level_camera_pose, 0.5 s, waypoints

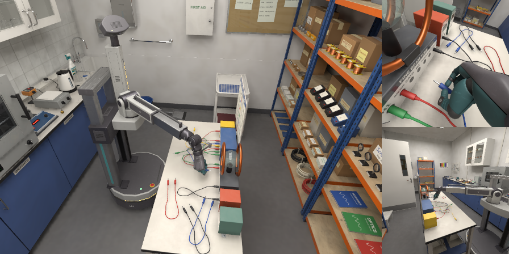R 109 1111 1024, 40 90 18, -14 26 -96, 0, tips 18 37 104, 19 59 104, 7 33 71, -8 29 64, -17 30 57. Base. Camera 1152, 0 59 81, 100 -1 0
R527778506540590518486526404000t500500500i500500500m500500500r500500500l500500500 B500500500

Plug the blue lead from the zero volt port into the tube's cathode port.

R517783501540589478445504417000t501507496i501493496r500500499l501501500
